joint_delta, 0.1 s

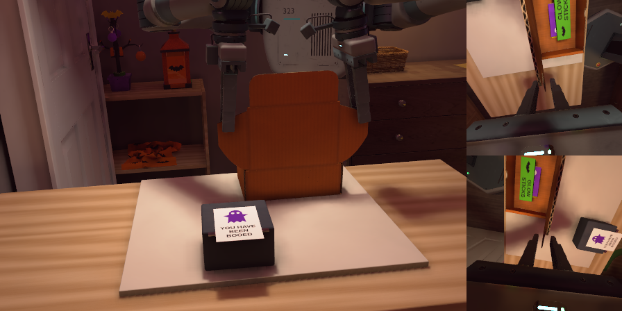R joints 95 13 -85 69 -91 100 -60, 713 -64 197, 1 -8 -100, 90 44 -2, 30. L joints 104 33 -99 99 102 -97 -2, 595 195 196, -9 15 -99, -91 -40 2, 30. Torso joints 640. Base. Camera 1596 251 470, -89 -31 -35, -31 95 -4

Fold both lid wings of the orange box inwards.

R498501499501498498501500 L498500500501499501500500
